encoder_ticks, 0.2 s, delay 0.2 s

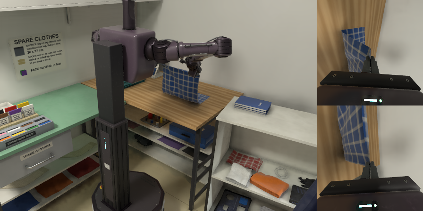R joints 105 58 -124 123 -24 -39 38, 560 -154 1062, 76 20 -61, 63 0 78, 2. L joints 72 63 -86 122 -32 -42 26, 561 152 1062, 76 -21 -62, 63 0 78, 2. Torso joints 820. Base. Camera -991 -1060 1661, 70 56 -43, 63 -77 2
3239,2708,639,3444,1778,1610,2481,2,2862,2767,1068,3437,1680,1574,2347,2,820,0,0,2048

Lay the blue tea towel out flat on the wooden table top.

3148,2740,644,3483,1807,1572,2443,0,2801,2795,1029,3478,1730,1548,2325,0,822,0,0,2048
